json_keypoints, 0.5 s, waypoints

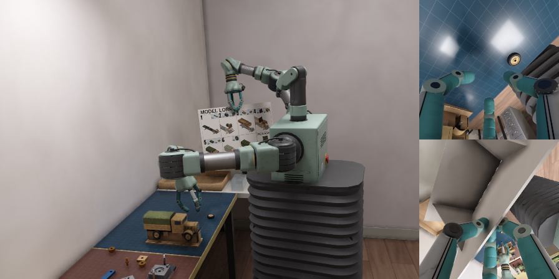R 446 -437 394, -17 20 -97, -63 73 26, 0, tips 0 -8 146, 5 5 146, -5 5 146. L 442 133 75, -23 -10 -97, -18 -97 15, 50, tips 0 33 147, 28 -17 147, -28 -16 147. Base. Camera -261 1431 704, 41 -88 -23, -91 -41 -8
{"right": {"points": [466.3, -460.6, 509.6, 452.1, -444.4, 391.2, 439.5, -429.7, 396.4], "thumb": [0.0, -8.0, 145.9], "index": [5.1, 4.8, 145.7], "middle": [-4.8, 4.9, 145.7]}, "left": {"points": [470.4, 145.7, 190.6, 435.9, 99.2, 79.9, 448.8, 167.0, 69.4], "thumb": [0.0, 32.7, 146.8], "index": [28.5, -17.2, 146.9], "middle": [-28.5, -16.3, 146.8]}, "base": [0.0, 0.0, 0.000]}

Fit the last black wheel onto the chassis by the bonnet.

{"right": {"points": [465.8, -460.2, 511.7, 460.1, -454.0, 389.7, 430.5, -419.5, 401.9], "thumb": [0.0, 15.1, 130.3], "index": [-21.7, -12.6, 121.2], "middle": [21.3, -12.0, 122.6]}, "left": {"points": [433.0, 145.3, 130.9, 389.6, 45.8, 69.5, 408.0, 90.2, 21.8], "thumb": [0.0, 31.7, 146.8], "index": [27.5, -16.2, 146.9], "middle": [-28.3, -15.9, 146.8]}, "base": [0.0, 0.1, 0.000]}
